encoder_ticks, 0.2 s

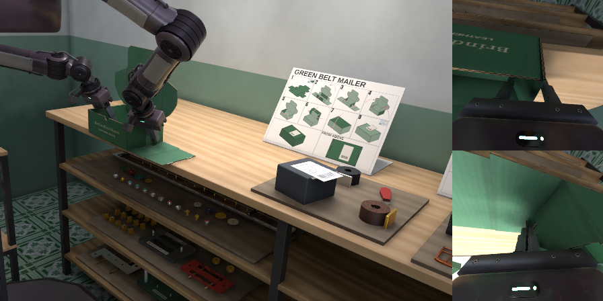R joints 48 46 -101 103 -9 -44 89, 444 -102 832, 52 19 -83, -34 94 1, 2. L joints -9 29 -35 109 2 -62 44, 428 139 847, 48 -2 -88, -1 100 -2, 56. Torso joints 853. Base. Camera -454 -1149 1282, 73 60 -33, 65 -75 8
2592,2570,903,3220,1949,1545,3057,2,1950,2381,1650,3283,2071,1345,2546,56,853,0,0,2048

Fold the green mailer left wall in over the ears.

2591,2567,883,3213,1989,1547,3027,0,1956,2377,1662,3260,2040,1354,2533,16,852,0,0,2048
